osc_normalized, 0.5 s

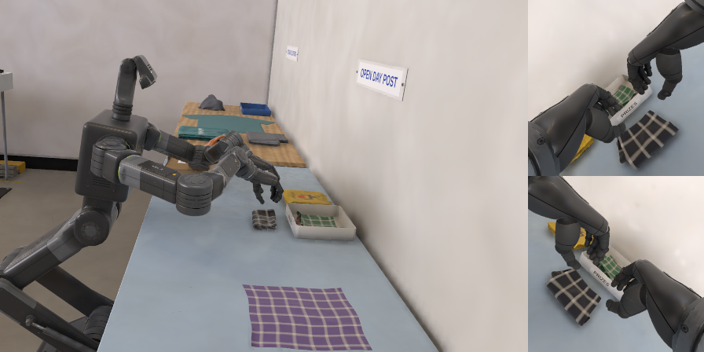R 563 -58 121, 23 20 -95, 91 30 28, 26, tips 15 26 125, 21 67 125, 4 67 125, -13 68 122, -27 70 109. L 568 33 128, 27 -21 -94, -90 30 -32, 26, tips 15 -26 124, 21 -68 125, 4 -67 125, -12 -68 122, -28 -70 109. Base. Camera 346 -1675 674, 12 95 -28, 99 -9 10

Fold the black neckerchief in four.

[-0.001, 0.005, -0.003, -0.004, 0.002, 0.000, 0.45, 0.000, 0.000, 0.000, 0.000, 0.000, 0.000, 0.000, 0.000, 0.000, 0.000, 0.000, 0.000, 0.000, 0.000, 0.000, 0.005, 0.005, 0.006, 0.001, -0.006, 0.000, 0.46, 0.000, 0.000, 0.000, 0.000, 0.000, 0.000, 0.000, 0.000, 0.000, 0.000, 0.000, 0.000, 0.000, 0.000, 0.000, -0.001, 0.003, 0.001]
